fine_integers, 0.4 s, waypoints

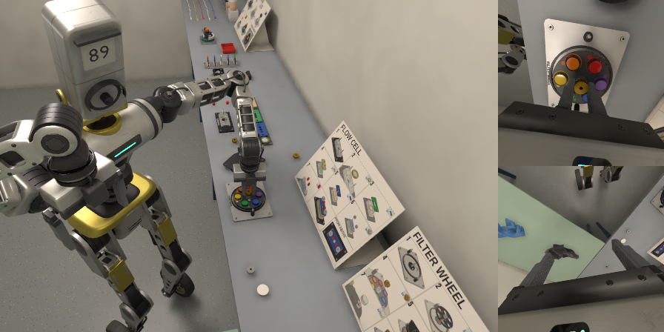R 327 -236 1313, 0 0 -100, 0 100 0, 110. L 317 313 899, 0 0 -100, 77 64 0, 23. Base. Camera 769 -427 1833, -38 62 -68, 84 55 3
32703,-23607,131292,9,-31407,-22,11000,31726,31342,89939,-13399,-28410,-15,2339,0,0,0

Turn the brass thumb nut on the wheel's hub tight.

32709,-23611,131277,7,-31407,-23,11000,31729,31349,89949,-23745,-20568,-13,44,3,5,0
